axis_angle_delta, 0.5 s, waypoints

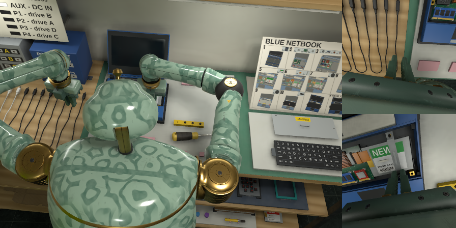R 523 -11 877, 1 0 -100, 0 -100 0, 8. L 418 273 969, 6 -1 -100, -17 -99 0, 12. Base. Camera -246 -124 1842, 60 3 -80, 8 -100 3

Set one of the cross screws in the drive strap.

right position: 0.0 0.0 0.7; gripper: 2.3
base: 0.0 0.0 0.0
